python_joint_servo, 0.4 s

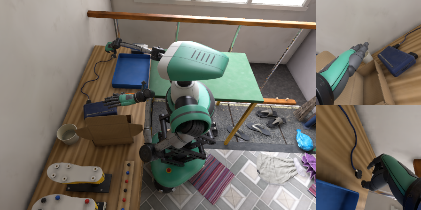R joints 37 63 -11 59 33 -53 -11, 516 -742 58, -15 -53 -83, 97 -25 -1, 26, tips 15 18 124, 15 75 126, 6 44 74, -10 40 66, -22 39 59. L joints 49 10 -67 131 -18 -110 59, 415 -50 167, 44 -1 -90, -90 2 -44, 29, tips 56 -104 74, 27 -143 97, 5 -153 102, -18 -145 97, -40 -122 85. Torso joints 220. Base. Camera 282 667 1094, -9 -61 -79, -99 10 3
right.servo_j([0.642, 1.094, -0.197, 1.037, 0.575, -0.917, -0.191])
right.gripper.move(0.026)
right.move_thumb(0.015, 0.018, 0.124)
right.move_index(0.015, 0.075, 0.126)
right.move_middle(0.006, 0.044, 0.074)
right.move_ring(-0.010, 0.040, 0.066)
right.move_little(-0.022, 0.039, 0.059)
left.servo_j([0.847, 0.177, -1.173, 2.284, -0.317, -1.926, 1.035])
left.gripper.move(0.029)
left.move_thumb(0.056, -0.104, 0.074)
left.move_index(0.027, -0.143, 0.097)
left.move_middle(0.005, -0.153, 0.102)
left.move_ring(-0.018, -0.145, 0.097)
left.move_little(-0.040, -0.122, 0.085)
torso.move(0.220)
base.move(0.000, 0.000, 0.000)

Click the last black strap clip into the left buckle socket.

right.servo_j([0.679, 1.069, -0.219, 0.962, 0.540, -0.869, -0.214])
right.move_little(-0.021, 0.039, 0.059)
left.move_index(0.027, -0.144, 0.097)
left.move_ring(-0.017, -0.144, 0.098)
